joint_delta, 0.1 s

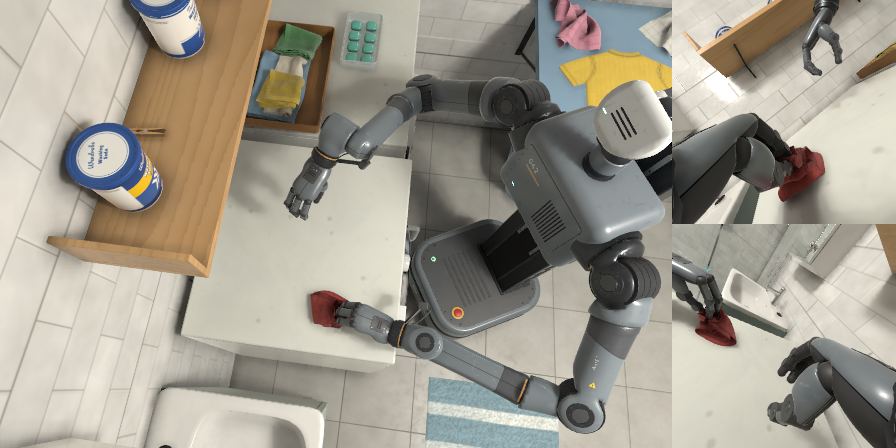R joints 23 48 -11 116 55 -71 5, 608 -222 995, 16 9 -98, 84 52 19, 40, tips 17 19 123, 26 75 124, 6 75 124, -15 75 121. L joints 28 53 -55 102 -26 -8 82, 606 52 903, 48 -40 -78, -59 51 -62, 0, tips 17 -44 121, 24 -58 125, 6 -57 124, -13 -52 121. Torso joints 636. Base. Camera 692 213 2095, -11 -31 -94, -94 34 0

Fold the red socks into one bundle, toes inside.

R500500500500500500500501t500499500i500500500m500500500r500500500 L442468555494461527480500t503479490i499518493m500509496r500499500 B500500500
